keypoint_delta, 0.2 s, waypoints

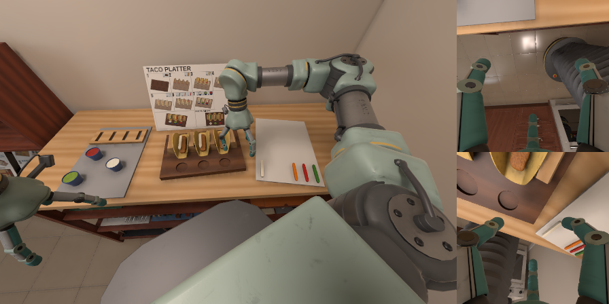R 51 430 386, 13 97 -21, 99 -12 6, 106, tips 0 -61 147, 53 30 147, -52 31 147. L -399 385 109, 0 100 0, 88 0 48, 142, tips 0 82 147, 71 -41 147, -71 -41 147. Base. Head -29 50. Camera 554, 0 77 64, 100 0 0

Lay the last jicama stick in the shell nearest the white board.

R542500480529500475503500551t500500500i500501500m500500500 L500500500500500500500500500 B501500500
